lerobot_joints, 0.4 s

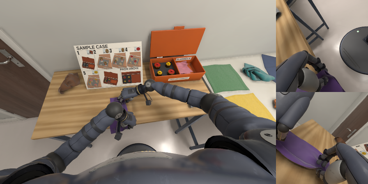R joints 41 27 -73 80 106 -38 -72, 454 40 875, 0 38 -93, 0 93 38, 10, tips 15 35 123, 25 60 125, 6 61 125, -10 40 61, -21 39 55. L joints 11 19 -53 117 30 -94 -30, 292 40 875, 0 37 -93, 1 93 37, 9, tips 15 -36 123, 24 -59 126, 6 -61 125, -10 -40 62, -21 -39 56. Torso joints 829. Base. Head -8 58. Camera 118 -10 1526, 52 -7 -85, -14 -99 0
{"right_j1.pos": 41.1, "right_j2.pos": 26.7, "right_j3.pos": -73.0, "right_j4.pos": 80.5, "right_j5.pos": 105.9, "right_j6.pos": -38.1, "right_j7.pos": -72.2, "right_grip.pos": 11, "right_thumb_x.pos": 15.2, "right_thumb_y.pos": 35.3, "right_thumb_z.pos": 123.2, "right_index_x.pos": 24.6, "right_index_y.pos": 59.8, "right_index_z.pos": 125.4, "right_middle_x.pos": 6.4, "right_middle_y.pos": 61.2, "right_middle_z.pos": 124.7, "right_ring_x.pos": -9.6, "right_ring_y.pos": 40.2, "right_ring_z.pos": 61.0, "right_little_x.pos": -21.5, "right_little_y.pos": 39.1, "right_little_z.pos": 55.1, "left_j1.pos": 11.4, "left_j2.pos": 19.2, "left_j3.pos": -52.5, "left_j4.pos": 116.7, "left_j5.pos": 29.6, "left_j6.pos": -94.2, "left_j7.pos": -30.1, "left_grip.pos": 10, "left_thumb_x.pos": 15.1, "left_thumb_y.pos": -35.6, "left_thumb_z.pos": 123.4, "left_index_x.pos": 24.0, "left_index_y.pos": -58.9, "left_index_z.pos": 126.1, "left_middle_x.pos": 6.3, "left_middle_y.pos": -60.7, "left_middle_z.pos": 125.5, "left_ring_x.pos": -9.9, "left_ring_y.pos": -40.4, "left_ring_z.pos": 62.4, "left_little_x.pos": -21.1, "left_little_y.pos": -39.1, "left_little_z.pos": 55.7, "t1.pos": 829.0, "forward.pos": 0.0, "left.pos": 0.0, "turn_left.pos": 0.0, "pan.pos": -7.9, "tilt.pos": 58.0}

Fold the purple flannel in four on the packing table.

{"right_j1.pos": 40.9, "right_j2.pos": 27.1, "right_j3.pos": -72.7, "right_j4.pos": 80.6, "right_j5.pos": 106.2, "right_j6.pos": -38.5, "right_j7.pos": -72.7, "right_grip.pos": 31, "right_thumb_x.pos": 15.2, "right_thumb_y.pos": 24.4, "right_thumb_z.pos": 124.2, "right_index_x.pos": 23.6, "right_index_y.pos": 69.8, "right_index_z.pos": 125.4, "right_middle_x.pos": 6.4, "right_middle_y.pos": 69.2, "right_middle_z.pos": 124.7, "right_ring_x.pos": -9.7, "right_ring_y.pos": 40.0, "right_ring_z.pos": 64.8, "right_little_x.pos": -20.7, "right_little_y.pos": 39.0, "right_little_z.pos": 58.3, "left_j1.pos": 11.7, "left_j2.pos": 18.7, "left_j3.pos": -52.8, "left_j4.pos": 116.3, "left_j5.pos": 29.4, "left_j6.pos": -94.3, "left_j7.pos": -29.9, "left_grip.pos": 30, "left_thumb_x.pos": 15.5, "left_thumb_y.pos": -24.6, "left_thumb_z.pos": 124.2, "left_index_x.pos": 23.5, "left_index_y.pos": -68.2, "left_index_z.pos": 125.7, "left_middle_x.pos": 6.3, "left_middle_y.pos": -69.7, "left_middle_z.pos": 125.5, "left_ring_x.pos": -9.9, "left_ring_y.pos": -40.4, "left_ring_z.pos": 64.4, "left_little_x.pos": -21.1, "left_little_y.pos": -38.9, "left_little_z.pos": 59.8, "t1.pos": 829.0, "forward.pos": 0.0, "left.pos": 0.0, "turn_left.pos": 0.0, "pan.pos": -7.9, "tilt.pos": 58.0}
